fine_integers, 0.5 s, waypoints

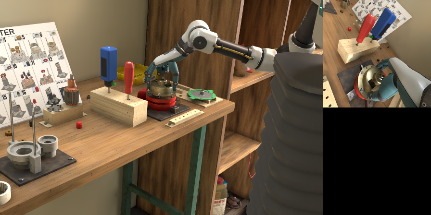R 458 -362 84, 0 0 -100, 100 -7 0, 72, tips 15 4 125, 24 92 126, 6 92 125, -10 42 56, -22 42 51. Base. Camera 351 975 557, 7 -92 -38, -99 -11 7
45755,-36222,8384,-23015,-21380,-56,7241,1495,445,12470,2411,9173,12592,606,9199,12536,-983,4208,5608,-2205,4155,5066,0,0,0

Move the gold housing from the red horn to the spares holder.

45756,-36324,10090,-23055,-21329,-51,5756,1697,3916,11975,2281,7407,12591,595,7330,12323,-990,4236,5573,-2173,4158,5057,1,-2,3
